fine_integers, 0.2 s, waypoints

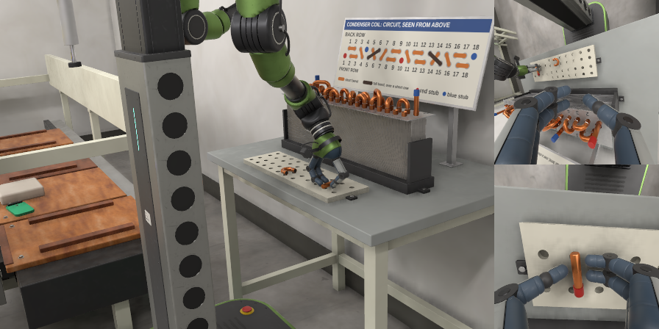R 294 -153 16, 1 0 -100, -16 99 0, 22, tips 0 -20 129, 12 19 131, -12 19 131. L 363 293 298, -14 -45 -88, 24 85 -48, 17, tips 0 18 146, 12 -17 147, -12 -17 147. Base. Camera -520 -1291 522, 43 86 -29, 88 -46 -7
29350,-15335,1573,-2534,31176,45,2154,0,-1964,12924,1151,1895,13061,-1151,1905,13069,36342,29276,29768,-4148,-29417,7416,1749,0,1766,14578,1151,-1709,14664,-1152,-1676,14655,0,0,0

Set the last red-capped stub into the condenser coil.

29354,-15348,1481,-2533,31166,44,1527,0,-1553,12906,1151,1395,13061,-1152,1405,13069,36324,29269,29771,-4149,-29419,7416,1743,0,1760,14581,1151,-1720,14660,-1152,-1617,14648,-4,-5,0
